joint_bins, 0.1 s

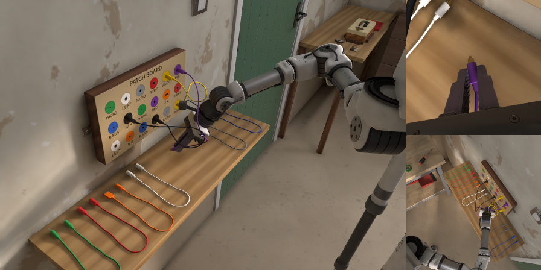R joints 73 93 -108 112 -101 35 -170, 778 -66 885, 51 34 -79, 56 -83 1, 12. Torso joints 687. Base. Camera 417 737 1608, 26 -75 -61, -93 -36 5

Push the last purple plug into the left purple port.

137 127 130 135 128 131 126 0 127 128 128 128
